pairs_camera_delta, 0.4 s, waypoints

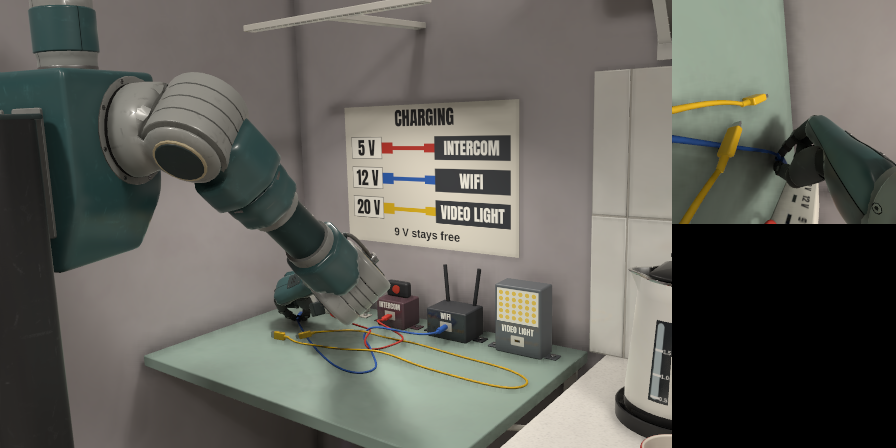R -82 201 1453, 14 64 75, -98 -3 21, 0, tips 15 36 124, 17 58 125, 7 44 68, -10 41 60, -21 40 55. Base. Camera 455, -5 -98 -17

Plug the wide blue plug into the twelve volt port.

position x=+0 y=+0 z=+0 rotation rx=+0.0 ry=-0.2 rz=+0.0 thumb thumb_x=+0 thumb_y=+3 thumb_z=-1 index index_x=+0 index_y=-2 index_z=-1 middle middle_x=+0 middle_y=+0 middle_z=+0 ring ring_x=+0 ring_y=+0 ring_z=+0 little little_x=+0 little_y=+0 little_z=+0 | base forward=+0 left=+0 turn_left=+0.0
